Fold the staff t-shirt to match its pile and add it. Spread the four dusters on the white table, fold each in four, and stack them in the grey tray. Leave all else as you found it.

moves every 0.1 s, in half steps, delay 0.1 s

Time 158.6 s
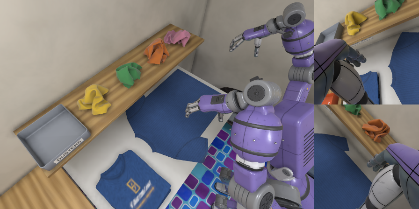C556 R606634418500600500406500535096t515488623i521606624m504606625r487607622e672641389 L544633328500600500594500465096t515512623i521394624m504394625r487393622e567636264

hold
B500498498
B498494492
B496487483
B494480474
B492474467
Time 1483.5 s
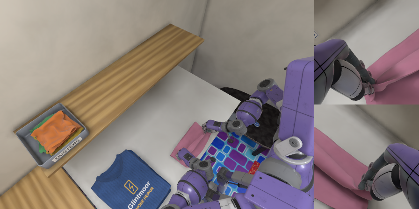C556 R580751364482598507416481551000t513555618i522547623m504559628r487549621e659685400 L538751324491598516564518426000t514463624i521451625m506451624r487453622e513680244

R506516494 L506514494
R503510497500498500500
hold
hold
hold
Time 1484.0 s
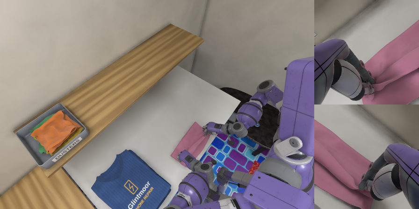C556 R581754362482598507415481549000t513555618i522547622m504560628r487549621e660686399 L540754322490598516564519425000t514463624i521451625m506451624r487453622e514682243

hold
R497490503 L494492506
R491478505499502499500 L488482511
R486466511497502497500 L481470518499500499500
R480460516497504497500 L475464523497498497500
R477458519497504497500 L472464526497498497500e486468514
R475460521497502497500 L470466529497498497500e485468517
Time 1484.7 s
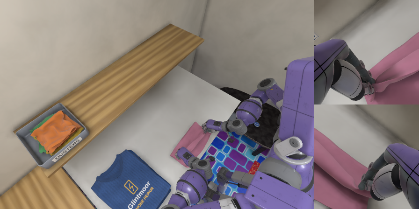C556 R578748364483598506416483551000t513555618i522547622m504560628r487549621e659683401 L536748326491598515564517425000t514463624i521451625m506451624r487453622e512678244

R471460522497502497500 L468468530497496497500e488470517
R468460525499502496500 L465468533497496497500
R467464526499502496500 L464474532497496497500
R470474523496502496500e480476511 L465482530496496496500
R471482525497502497500e481478509 L467490529
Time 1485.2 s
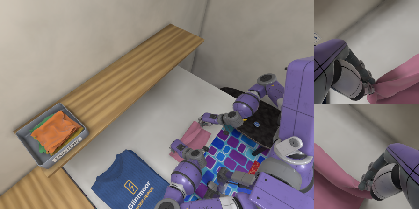C556 R571738370487599504416486553000t513555618i521546622m504560628r487549621e655677404 L528741333494599513567514427000t514463624i521451625m506451624r487453622e509671248

R474488522 L472496526499500499500
R480494516499500499500 L480500519499500499500
R486496511 L487502515
R493498507 L493502507
hold
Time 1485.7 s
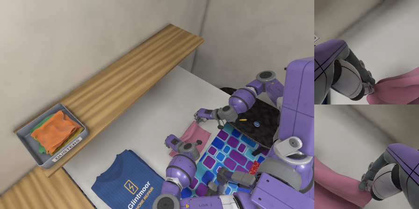C556 R565735375489599502417489554000t513555618i521546622m504560628r487549621e651674405 L521739339495599511568511427000t514463624i521451625m506451624r487453622e508669252

hold
hold
hold
R501500501 L500498500
R503500506 L499494499
R504498510 L499488499
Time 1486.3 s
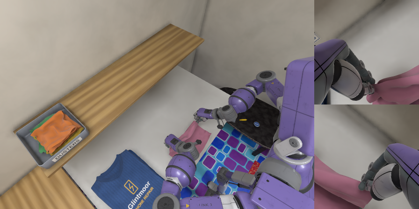C556 R565735375489599502417489554000t513555618i521546622m504560628r487549621e651674405 L521739340495599511568511427000t514463624i521451625m506451624r487453622e508669252

R505498511 L499484499
R505498511 L500484497
R507498513 L500484497e497484497
R505498511 L499486499
R504498507 L499490499
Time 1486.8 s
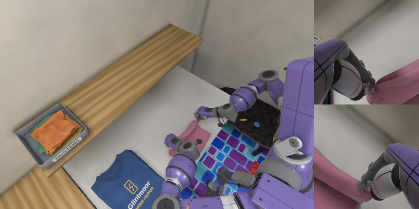C556 R566734378489599502417489554000t513555618i521546622m504560628r487549621e654672405 L521736339495599511568511428000t514463624i521451625m506451624r487453622e508667251

R503500503 L499496499
hold
hold
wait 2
R506504494 L504506496
R513510488 L509512492
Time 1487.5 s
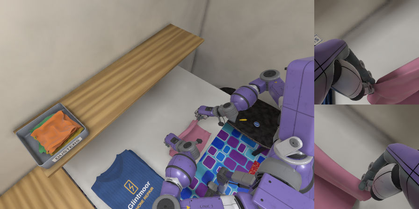C556 R567734379489599502417489554000t513555618i521546622m504560628r487549621e655672405 L521734339495599511568511428000t514463624i521451625m506451624r487453622e508666251

R522518482503500500500 L517518486501502501500
R526524478504500502500 L520524484503502503500
R529528475503498503500 L523528481503502503500
R529528475503498503500 L523528481503502503500
R530530477503498503500 L525530479503502503500
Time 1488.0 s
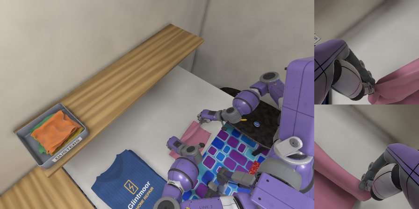C556 R572739374487599504416487553000t513555618i521546622m504560628r487549621e658676404 L525739336494599512567513427000t514463624i521451625m506451624r487453622e509670249

R529530475501500504500e513516493 L526530478503502503500
R527530477501498504500 L525530479503502503500
R525530479503498503500 L523528481503502503500e506518497
R522528482 L522528482503502503500
R520526484501498501500 L519524485
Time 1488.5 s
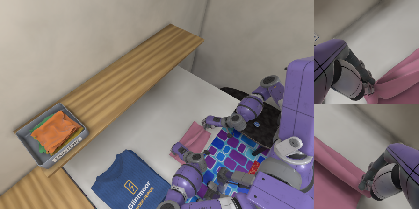C556 R579747368484599506416483552000t513555618i521546622m504560628r487549621e661680402 L531747330492599515565516426000t514463624i521451625m506451624r487453622e511676247

R517526486 L517524483501502501500
R517526486501498501500 L516524485
R513520490 L512520489501502501500
R509514495 L509514495
R503506497 L504506496
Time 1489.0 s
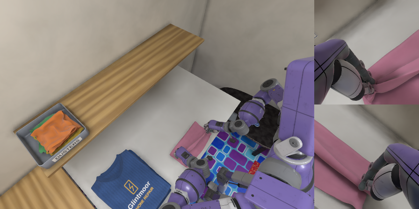C556 R584753365483598507416482550000t513555618i521546622m504560628r487549621e663684400 L535753327490598516564519425000t514463624i521451625m506451624r487453622e512680245

Rt507523485 L501502499
R500500500
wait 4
Rt507522485i498486492 L501500499t507458476
Rt505511493i499493496m500487492r500504501 Lt505469485i498516492m499505496r500495500
Rt503488503i500509501m500499496r500509500 L503500497t502492496i500494500m499491500r500486501
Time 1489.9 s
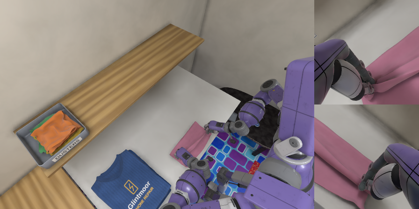C556 R584754364483598507416482550000t513556618i521546622m504560628r487549621e664685399 L536754326490598517564519425000t514463624i521451625m506451625r487453622e513681245

R501500499t502471506i500520503m500507497r500520501 L503500497t501510500i500482500m499483501r500482501
R503500497t502467507i499520503m501508498r500516500 L506500494499500499500t501514501i500481500m498484501r501488500
R504500496499498499500t504464507i500518504m500508499 L507502493497500497500t501517502i500484500m499487501r500491499
R509500495497498497500t501487502m500504500 L510502490493500496500t500507501i500494500m499494500r500495499
R509500495496500496500t500499500m500501500 L513502488492500494500t500501500m500498500
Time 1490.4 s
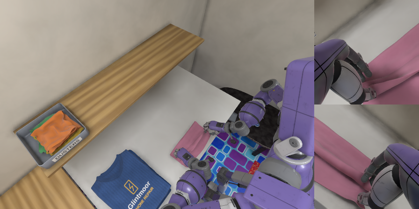C556 R585754364483598507415482550026t515525624i521566625m504568625r487568622e664685399 L537754325491598516564518425026t515474624i521432625m504433625r488435622e513681245

R512500492497500494500 L514500486493500493500i500502500
R513498493499500496500t500503500m500499500 L516500482494502494500e497492500
R516498490499500496500 L517500481493502496500i500501500e499494499
R516496490496500496500 L519498482494500497500e500498497
R512492492496500496500 L519494482
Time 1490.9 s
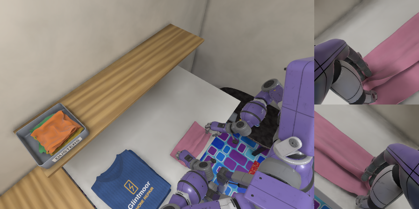C556 R588754362487599504415487550029t515524624i522568625m504569625r487569622e665684399 L541754321496599510564510424028t515475624i521432625m504431625r487431621e512680244

R509490497499500496500 L515490483
R503482500 L510482488
R498476504 L504474493
R490468512e497478511 L496466501
R484466518 L488462508
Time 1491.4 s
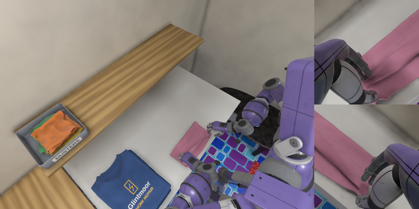C556 R590750361490599503414490550028t515525624i522568625m504569625r487569622e666682400 L544750317497600508564509424028t515475624i521432625m504431625r487431621e513679242

R486476514 L490474507
hold
hold
hold
hold
R483502511 L488500511
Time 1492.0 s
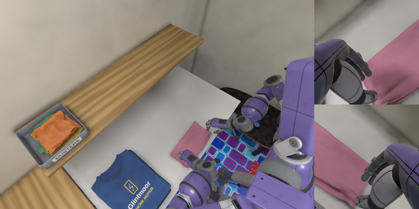C556 R587745364490599503414490550028t515525624i522568625m504569625r487569622e666679402 L543745318497600508564509424028t515475624i521432625m504431625r487431621e512676241

R463504522501502501500 L477502525501502501500e494490514
R444506534503504503500 L465506539503502503500e492488524
R434508541503504503500 L458510546501502504500
R434512541504504502500 L456512544501502504500
R440514538506504503500e456506503 L462514539503502506500
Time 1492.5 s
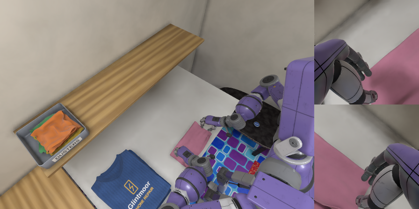C556 R577747370489599504415488552028t515525624i522568625m504569625r487569622e659679403 L536746325495599509563510423028t515475624i521432625m504431625r487431621e510675245

R450514531504502504500 L468516530503502506500
R458516526504502504500 L472518526504502504500
R468520522504502504500 L475522521504502504500
R476524518504500504500 L481524518504504504500
R483522514503500506500 L487520512
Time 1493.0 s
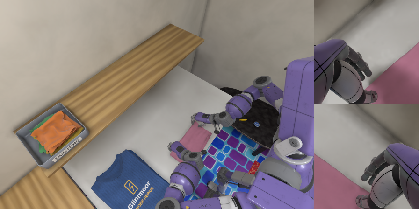C556 R564751378486599508417484553028t515525624i522568625m504569625r487569622e650682403 L528751333491599512561515422028t515475624i521432625m504431625r487431621e511676249

R490516507 L490514507503502503500
R497508503 L496508501
hold
hold
R500500500
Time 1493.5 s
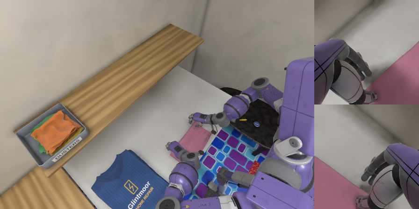C556 R562754380484598509417481553028t515525624i522568625m504569625r487569622e649684402 L526754335489598514559517421028t515475624i521432625m504431625r487431621e511678250

hold
R500502500 L500502500
L500504500
R499504501 L501504501
R499504501 L500504503
R500504500 L499504501
R500504500 L499506501
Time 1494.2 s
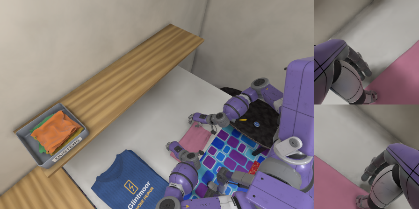C556 R562755380484598509417481553028t515525624i522568625m504569625r487569622e649684402 L526755336489598514560517422028t515475624i521432625m504431625r487431621e511679250

hold
R499504501 L500504500
R500502500
L500502500
hold
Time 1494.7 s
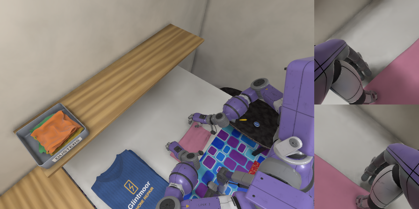C556 R562756380484598509417481553028t515525624i522568625m504569625r487569622e649685401 L526756336489598514560517422028t515475624i521432625m504431625r487431621e511679250

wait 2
R500502500 L500502500
R499504501 L500504500
L500506500
R500504500 L499506501
R500504500
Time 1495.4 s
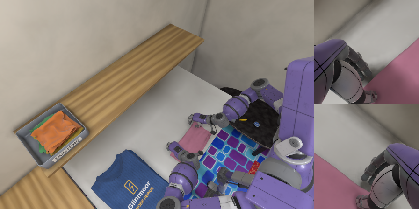C556 R562756380484598509417481553028t515525624i522568625m504569625r487569622e649685401 L526756336489598514559517422028t515475624i521432625m504431625r487431621e512679251

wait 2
R497504500 L497506500
R497502500503502500500 L492504500
R496502498 L486504502500502500500
R496504498 L483504505
R494504497t500500501 L481504507500504500500
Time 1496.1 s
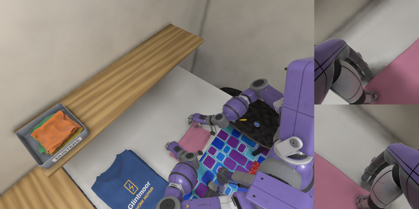C556 R561756380484598511418481554028t515525624i522568625m504569625r487569622e648686401 L525756336490599514559517421028t515475624i521432625m504431625r487431621e511679250

R494502497500502500500 L481502507501504501500
R494502497 L481502507501504501500
R494504497 L480502508501504501500
R494504497t502499500 L479502509500506500500
R494502497500502500500 L479502509500506500500
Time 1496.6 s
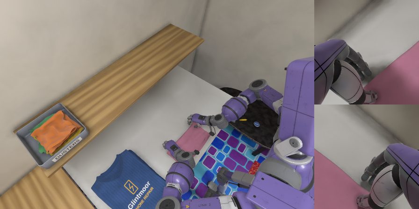C556 R560756379484598511418481554027t514526625i522568625m504569625r487569622e647686401 L520756338490598514556517419028t515475624i521432625m504431625r487431621e511678250

R492502497 L477502511500504500500
R492502497500502500500t502498500 L478502512500504500500
R493502496 L477500514500506500500t499500500
R493502496501502501500t502498500 L476500515500508500500
R493502496501504501500 L476500518501508501500
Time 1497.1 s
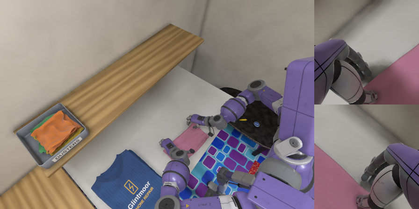C556 R558756378485598511419481555027t515526624i522568625m504569625r487569622e645687400 L515756341491599514552517416028t515475624i521432625m504431625r487431621e510676251

R493502496 L476500518501508501500
R493504493500502500500 L475502521500508500500
R493504493500502500500 L474504522500508500500
R493502493 L475504523500508500500
R493502493500502500500t501498501 L475504523500508500500
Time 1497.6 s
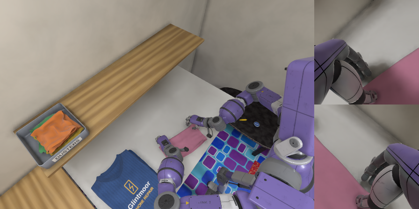C556 R557756377484598512420480557028t515525624i522568625m504569625r487569622e643689399 L509756346492599515546517413028t515475624i521432625m504431625r487431621e510674254

R493504493500504500500 L475502526500510500500
R493504493 L475500526500510500500
R493504490500504500500 L478500529503510500500
R496504490 L481500529503510500500
R496504490500504500500 L482498531500510500500
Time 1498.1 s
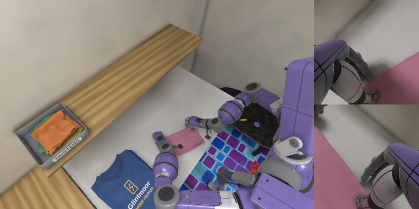C556 R555756375485598512422481559028t515525624i522568625m504569625r487569622e640690398 L503756353494599516538517409028t515475624i521432625m504431625r487431621e509672260

R496504490 L481498532500512500500
R497504489500504500500 L485500534500512500500
R499504487t501497500 L488500534501512501500
R499504490500502500500 L492502527501508501500
L495502515500504500500t501500500
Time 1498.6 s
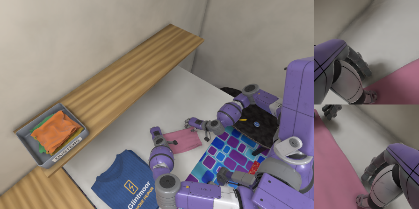C556 R554756372485598512423481561027t515526624i522568625m504569625r487569622e638692397 L499756361495598517529517406028t515475624i521432625m504431625r487431621e509669269

hold
hold
Rt500496501
hold
L500502500
L500504500
L500506500
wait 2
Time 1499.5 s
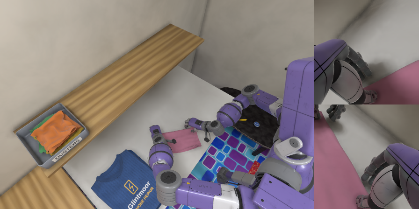C556 R554756372485598512424481562028t515525624i522568625m504569625r487569622e637693396 L498757363495598517527517405028t515474624i521432625m504431625r487431621e510669272

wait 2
R502504496500502500500t501496501 L500506508500504500500
R503504492 L498504524500508500500
R503506489499502499500 L498502535501512501500
R505506487499504499500 L499502537501512501500
R505506485 L501500535500512500500t500501501
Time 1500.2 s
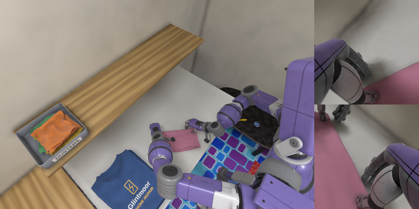C556 R555756371486598512425481563027t515526624i522568625m504569625r487569622e637693396 L498756367496598517521517404028t515475624i521432625m504431625r487431621e511668277

R505506485500504500500 L505500534500512500500
R506506486t501495501 L509500536500512500500
R507506485500504500500 L510500534500512500500
R509506486 L512500533501512501500t501499500
R509506486500504500500t501494501 L515500530501510501500
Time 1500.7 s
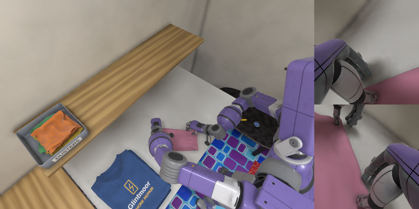C556 R556756367486598513427481566026t515527624i522568625m504569625r487569622e636696394 L500756376498599517511517402029t514476625i521432625m504431625r487431621e514665289

R509506486 L519500529500510500500
R510506485500502500500t501493501 L519500529500510500500t501499499
R512506486500502500500 L519502529500510500500
R512506486501504499500t500493501 L522504526500510500500
R512508489t500493501 L523504525500510500500
